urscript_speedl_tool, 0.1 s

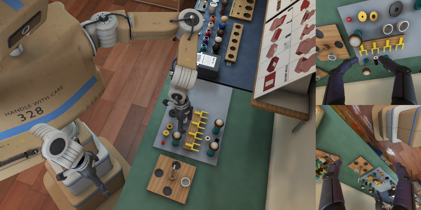R -175 878 294, 20 98 10, -46 0 89, 126, tips 0 -74 146, 0 74 147. L 147 995 547, 24 97 -7, 43 -4 90, 50, tips 0 34 146, 0 -33 147. Base. Camera 1151, 2 84 54, 100 -2 0

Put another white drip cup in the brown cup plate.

speedl(in_tool([0.000, 0.000, 0.000, 0.00, 0.00, 0.00]), a=5) # right
rq_move(0) # right
set_thumb([0.000, 0.000, 0.000]) # right
set_index([0.000, 0.000, 0.000]) # right
speedl(in_tool([0.064, 0.167, 0.052, -0.33, -0.19, -1.24]), a=5) # left
rq_move(153) # left
set_thumb([0.000, 0.000, 0.000]) # left
set_index([0.000, 0.000, 0.000]) # left
set_base([0.000, 0.000, 0.00])
